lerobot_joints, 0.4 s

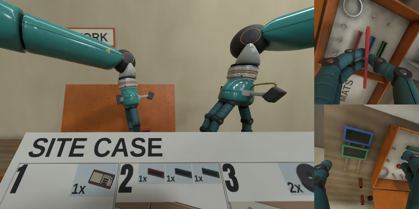R joints 90 65 -74 101 100 -80 -53, 473 -185 197, 3 13 -99, -31 94 11, 126, tips 0 -72 146, 12 71 147, -12 71 147. L joints 98 40 -82 70 -73 80 -111, 543 70 182, -4 -16 -99, -94 -34 9, 0, tips 0 9 145, 12 -9 146, -12 -9 146. Torso joints 485. Base. Head 0 5. Camera 200 0 307, 100 0 -9, 0 -100 0
{"right_j1.pos": 89.9, "right_j2.pos": 64.7, "right_j3.pos": -73.9, "right_j4.pos": 101.0, "right_j5.pos": 99.7, "right_j6.pos": -80.4, "right_j7.pos": -52.8, "right_grip.pos": 100, "right_thumb_x.pos": 0.0, "right_thumb_y.pos": -72.0, "right_thumb_z.pos": 145.8, "right_index_x.pos": 11.5, "right_index_y.pos": 70.7, "right_index_z.pos": 146.8, "right_middle_x.pos": -11.5, "right_middle_y.pos": 70.6, "right_middle_z.pos": 146.8, "left_j1.pos": 97.9, "left_j2.pos": 39.8, "left_j3.pos": -81.9, "left_j4.pos": 70.0, "left_j5.pos": -73.4, "left_j6.pos": 79.8, "left_j7.pos": -110.8, "left_grip.pos": 0, "left_thumb_x.pos": 0.0, "left_thumb_y.pos": 8.6, "left_thumb_z.pos": 144.7, "left_index_x.pos": 11.5, "left_index_y.pos": -8.7, "left_index_z.pos": 146.0, "left_middle_x.pos": -11.5, "left_middle_y.pos": -8.7, "left_middle_z.pos": 145.9, "t1.pos": 485.4, "forward.pos": 0.0, "left.pos": 0.0, "turn_left.pos": 0.0, "pan.pos": 0.1, "tilt.pos": 5.0}

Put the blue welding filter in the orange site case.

{"right_j1.pos": 90.4, "right_j2.pos": 62.8, "right_j3.pos": -78.7, "right_j4.pos": 100.3, "right_j5.pos": 96.8, "right_j6.pos": -80.7, "right_j7.pos": -40.2, "right_grip.pos": 99, "right_thumb_x.pos": 0.0, "right_thumb_y.pos": -72.6, "right_thumb_z.pos": 145.8, "right_index_x.pos": 11.5, "right_index_y.pos": 70.2, "right_index_z.pos": 146.4, "right_middle_x.pos": -11.5, "right_middle_y.pos": 70.0, "right_middle_z.pos": 146.4, "left_j1.pos": 98.3, "left_j2.pos": 36.7, "left_j3.pos": -83.8, "left_j4.pos": 67.0, "left_j5.pos": -77.1, "left_j6.pos": 81.4, "left_j7.pos": -121.5, "left_grip.pos": 0, "left_thumb_x.pos": 0.0, "left_thumb_y.pos": -10.5, "left_thumb_z.pos": 134.7, "left_index_x.pos": 11.5, "left_index_y.pos": 5.8, "left_index_z.pos": 139.1, "left_middle_x.pos": -11.5, "left_middle_y.pos": 5.9, "left_middle_z.pos": 138.9, "t1.pos": 484.7, "forward.pos": -0.1, "left.pos": 0.1, "turn_left.pos": 0.0, "pan.pos": 0.1, "tilt.pos": 5.2}
